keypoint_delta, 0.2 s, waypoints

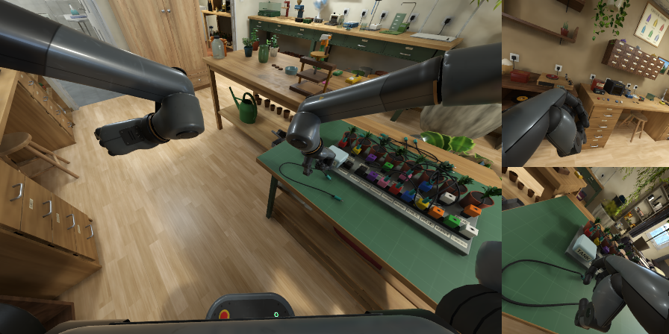R 226 449 391, 7 99 -15, 86 2 51, 14, tips 18 25 108, 26 68 109, 6 44 75, -13 40 67. L -337 264 347, -62 55 55, 72 13 68, 0, tips 13 -47 103, 24 -46 105, 6 -44 65, -13 -42 58. Base. Head -1 47. Camera 528, 0 74 68, 100 0 0

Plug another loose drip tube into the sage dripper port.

R507503507532499493536492503t500500500i500500500m500500500r500500500 L500500500t501508503i501493504m500500507r500502507 B500500500
